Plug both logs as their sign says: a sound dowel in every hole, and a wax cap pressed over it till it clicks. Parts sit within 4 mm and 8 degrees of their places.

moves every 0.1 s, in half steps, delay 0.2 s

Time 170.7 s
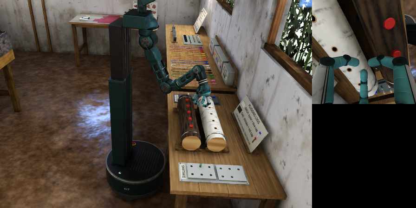C531 R583728635500600500442500582025t500479636i518510636m482510636e525713669

R473500605502482502500
R475500605502480502500
R475500605502478500500
R475502605502476500500
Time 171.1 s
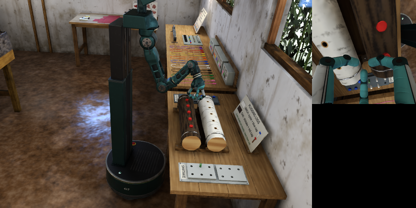C531 R577728658500600499432501573025t500479636i518510636m482510636e518717678

R475502605502476502500
R475500605502476502500
R475502605502476500500
R475514601502478500500
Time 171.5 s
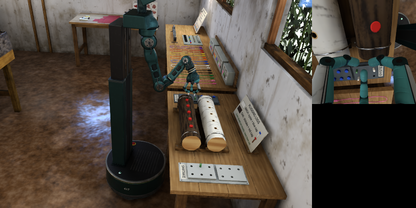C531 R571729681500600499420501560025t500479636i518510636m482510636e512719686

R478534593502480500500
R480556582502484500500
R484580564502490500500
R489592542
